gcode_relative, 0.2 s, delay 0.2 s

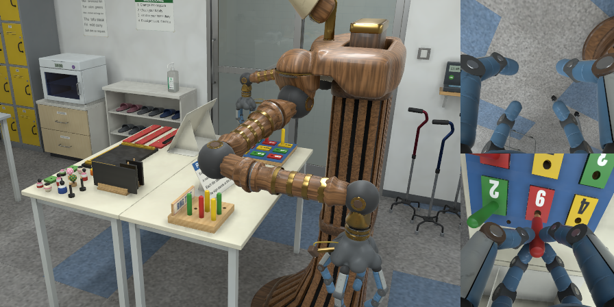R 639 -701 927, 0 0 -100, 56 83 0, 15, tips 0 -18 178, 18 -1 178, 0 16 178, -17 0 178. L -225 737 996, 0 0 -100, 97 -23 0, 80, tips 0 49 179, 49 0 179, 0 -50 179, -50 0 179. Base. Camera -312 1719 1755, 37 -85 -37, -92 -40 1

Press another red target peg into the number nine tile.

T1 G91 G1 X0.0 Y-0.3 Z-5.7 A0.0 B0.0 C0.0 S0.6
T2 G91 G1 X0.0 Y0.0 Z0.0 A0.0 B0.0 C0.0 S79.5
